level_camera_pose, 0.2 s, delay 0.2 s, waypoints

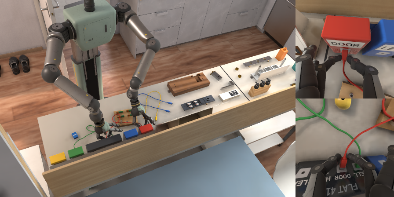R -157 1504 895, 20 98 -1, 84 -17 51, 15, tips 0 -18 145, 23 102 129, 0 15 147, -23 102 129. L 74 1500 983, 32 75 -58, -90 5 -44, 8, tips 0 13 142, 23 -78 145, 0 -13 145, -23 -78 145. Base. Camera 1558, 6 77 63, 100 -7 0
R461876474520598499584483551015t500500500i500500500m500500500r500500500 L519875496532575442410505456008t500500500i500500500m500500500r500500500 B500500500

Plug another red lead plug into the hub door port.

R461876474521598499584483551008t500498500m500491500 L519876495532575441410503456000t500472483m500546466r500501500 B500499500
